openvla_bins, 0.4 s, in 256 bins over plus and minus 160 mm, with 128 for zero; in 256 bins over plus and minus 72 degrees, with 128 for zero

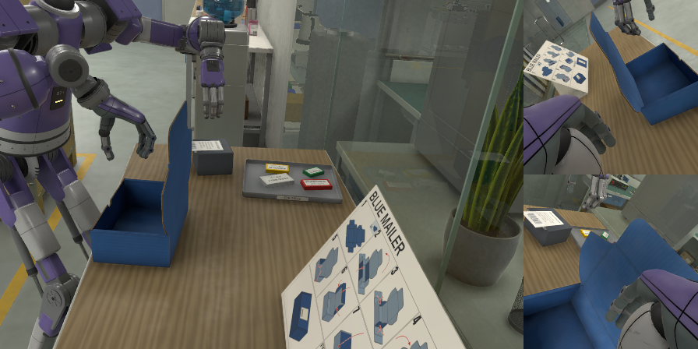R -293 -49 1029, -7 90 42, 85 -17 50, 50, tips 15 14 125, 21 79 125, 4 79 125, -13 80 122. L -152 -180 1333, -8 90 42, -21 -43 88, 51, tips 15 -14 124, 21 -80 125, 4 -80 126, -12 -80 122. Base. Camera 636, 8 -90 -42

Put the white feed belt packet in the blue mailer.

128 128 128 128 128 128 133 128 128 128 128 128 128 128 128 128 128 128 128 128 128 128 128 128 128 135 128 128 128 128 128 128 128 128 128 128 128 128 135 146 125
